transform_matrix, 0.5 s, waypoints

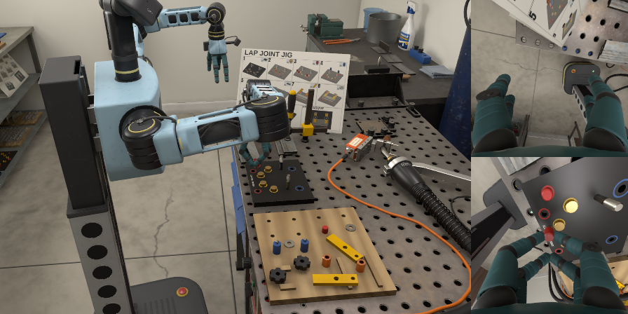R 393 -24 77, -11 -20 -97, 88 -47 0, 10, tips 18 -13 130, 19 13 131, -19 7 128, -19 -5 128. L 387 419 207, 0 0 -100, 0 -100 0, 112, tips 19 66 131, 19 -66 131, -19 -66 131, -19 66 131. Base. Camera 47 -1071 777, 22 82 -53, 96 -27 -1
right matrix: 0.461 0.881 -0.107 0.393 0.857 -0.474 -0.203 -0.024 -0.229 0.002 -0.973 0.077; gripper: 0.010; thumb: 0.018 -0.013 0.130; index: 0.019 0.013 0.131; middle: -0.019 0.007 0.128; ring: -0.019 -0.005 0.128
left matrix: 1.000 0.000 -0.002 0.387 0.000 -1.000 -0.001 0.419 -0.002 0.001 -1.000 0.207; gripper: 0.112; thumb: 0.019 0.066 0.131; index: 0.019 -0.066 0.131; middle: -0.019 -0.066 0.131; ring: -0.019 0.066 0.131
base: 0.000 0.000 0.000

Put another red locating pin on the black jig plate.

right matrix: 0.437 0.894 -0.097 0.393 0.872 -0.448 -0.198 -0.007 -0.220 0.002 -0.975 0.061; gripper: 0.000; thumb: 0.018 -0.002 0.125; index: 0.019 -0.007 0.122; middle: -0.019 -0.004 0.123; ring: -0.019 0.006 0.123
left matrix: 1.000 0.000 -0.001 0.387 0.000 -1.000 -0.001 0.418 -0.001 0.001 -1.000 0.207
base: 0.000 0.000 0.001
